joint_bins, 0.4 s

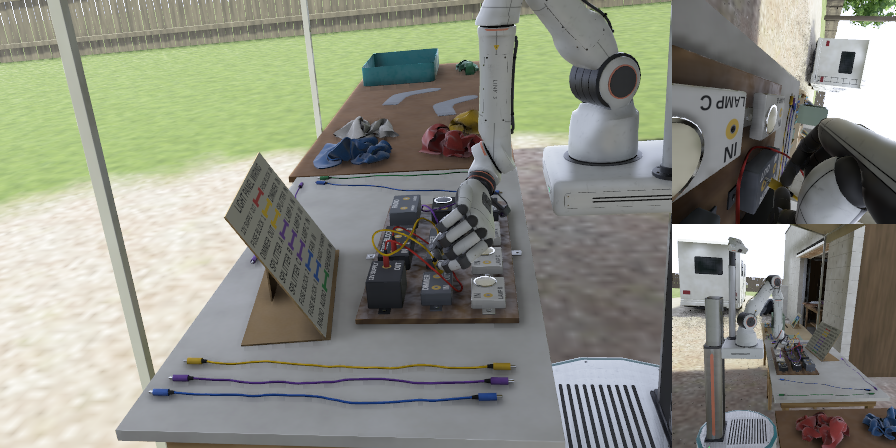R joints -30 32 145 121 72 94, 433 350 68, 76 36 -54, -43 90 0, 0, tips 26 53 154, 26 78 157, 9 64 89, -14 61 79, -31 60 72. Torso joints 586. Base. Camera 318 1668 687, 21 -91 -36, -98 -18 -11

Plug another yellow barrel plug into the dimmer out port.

129 117 130 126 113 145 0 127 125 130 127 131 131 128 128 128 128 128 128 128 128 128 128 128 128 128
